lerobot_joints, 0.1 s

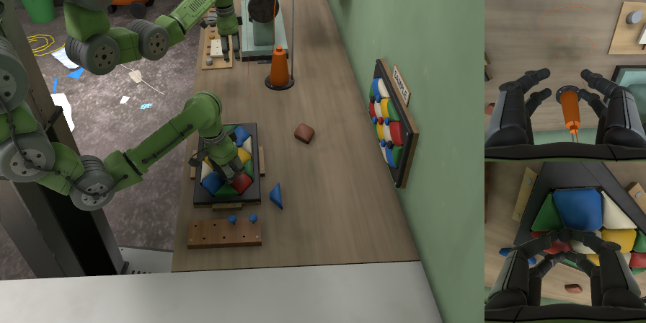R joints -41 -2 21 91 141 119 44, 406 98 833, 15 16 -98, -73 69 0, 17, tips 18 -16 146, 18 17 146, -18 7 143, -18 -6 143. L joints 58 -12 76 44 134 128 -3, 328 586 929, 6 8 -99, -17 98 7, 46, tips 18 31 146, 18 -31 147, -18 -31 146, -18 31 146. Torso joints 739. Base. Camera 643 -774 1704, -17 72 -68, 98 17 -6
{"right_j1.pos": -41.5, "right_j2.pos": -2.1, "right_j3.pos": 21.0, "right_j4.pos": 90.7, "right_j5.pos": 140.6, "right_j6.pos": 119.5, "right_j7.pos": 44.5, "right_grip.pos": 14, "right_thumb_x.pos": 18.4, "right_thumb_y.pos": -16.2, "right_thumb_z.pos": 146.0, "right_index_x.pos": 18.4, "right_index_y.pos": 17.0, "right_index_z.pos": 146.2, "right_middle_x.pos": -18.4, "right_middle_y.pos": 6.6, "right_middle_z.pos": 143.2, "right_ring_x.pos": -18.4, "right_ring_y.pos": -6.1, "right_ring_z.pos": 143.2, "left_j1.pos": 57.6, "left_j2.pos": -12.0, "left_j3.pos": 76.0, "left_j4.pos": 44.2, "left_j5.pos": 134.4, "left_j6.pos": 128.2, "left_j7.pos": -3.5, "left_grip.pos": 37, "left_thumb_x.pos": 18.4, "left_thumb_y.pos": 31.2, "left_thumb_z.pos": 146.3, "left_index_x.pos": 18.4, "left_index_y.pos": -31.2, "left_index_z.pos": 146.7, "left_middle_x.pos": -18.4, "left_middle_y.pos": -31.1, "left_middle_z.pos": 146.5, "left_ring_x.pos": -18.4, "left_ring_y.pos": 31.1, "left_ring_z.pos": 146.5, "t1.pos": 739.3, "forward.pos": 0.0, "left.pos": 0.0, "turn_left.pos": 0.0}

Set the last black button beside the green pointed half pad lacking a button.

{"right_j1.pos": -41.6, "right_j2.pos": -2.0, "right_j3.pos": 20.8, "right_j4.pos": 90.6, "right_j5.pos": 140.9, "right_j6.pos": 119.0, "right_j7.pos": 44.8, "right_grip.pos": 2, "right_thumb_x.pos": 18.4, "right_thumb_y.pos": -6.9, "right_thumb_z.pos": 142.6, "right_index_x.pos": 18.4, "right_index_y.pos": 3.4, "right_index_z.pos": 141.4, "right_middle_x.pos": -18.4, "right_middle_y.pos": 2.3, "right_middle_z.pos": 141.1, "right_ring_x.pos": -18.4, "right_ring_y.pos": -2.2, "right_ring_z.pos": 141.7, "left_j1.pos": 57.6, "left_j2.pos": -12.0, "left_j3.pos": 76.0, "left_j4.pos": 44.2, "left_j5.pos": 134.4, "left_j6.pos": 128.2, "left_j7.pos": -3.5, "left_grip.pos": 37, "left_thumb_x.pos": 18.4, "left_thumb_y.pos": 30.8, "left_thumb_z.pos": 146.3, "left_index_x.pos": 18.4, "left_index_y.pos": -31.0, "left_index_z.pos": 146.7, "left_middle_x.pos": -18.4, "left_middle_y.pos": -30.4, "left_middle_z.pos": 146.1, "left_ring_x.pos": -18.4, "left_ring_y.pos": 30.6, "left_ring_z.pos": 146.2, "t1.pos": 739.3, "forward.pos": -0.1, "left.pos": 0.0, "turn_left.pos": 0.0}
